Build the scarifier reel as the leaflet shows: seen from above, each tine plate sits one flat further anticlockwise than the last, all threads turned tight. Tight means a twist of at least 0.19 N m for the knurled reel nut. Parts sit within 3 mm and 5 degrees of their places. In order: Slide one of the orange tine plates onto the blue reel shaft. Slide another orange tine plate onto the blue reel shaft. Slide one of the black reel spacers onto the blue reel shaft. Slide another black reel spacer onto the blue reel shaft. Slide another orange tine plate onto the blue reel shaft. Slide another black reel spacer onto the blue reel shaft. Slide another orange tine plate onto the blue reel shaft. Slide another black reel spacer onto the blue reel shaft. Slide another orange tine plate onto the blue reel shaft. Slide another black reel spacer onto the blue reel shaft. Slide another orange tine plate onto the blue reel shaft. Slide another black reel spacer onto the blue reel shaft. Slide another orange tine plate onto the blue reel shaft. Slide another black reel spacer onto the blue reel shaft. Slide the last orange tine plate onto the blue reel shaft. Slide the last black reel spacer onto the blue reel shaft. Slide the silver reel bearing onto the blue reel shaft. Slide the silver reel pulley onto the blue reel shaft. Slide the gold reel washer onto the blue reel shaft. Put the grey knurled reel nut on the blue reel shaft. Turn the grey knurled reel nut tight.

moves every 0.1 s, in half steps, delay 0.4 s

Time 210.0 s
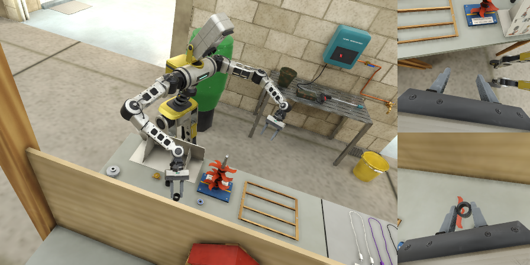C542 R526754412515568428402499479033e460685476 L657743527468587461423500564061e641685611

R536466531500464500500
R535468533500464500500
R536466534500464500500
R535466533500464500500
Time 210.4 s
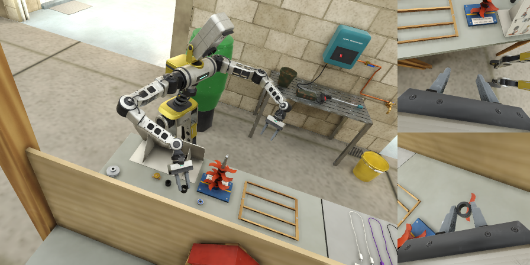C542 R534747419534568435411500454033e454683479 L657743527468587461423500564061e641685611

R536466534500464500500
R536466534500464500500
R535466533500464500500
R535466533500464500500
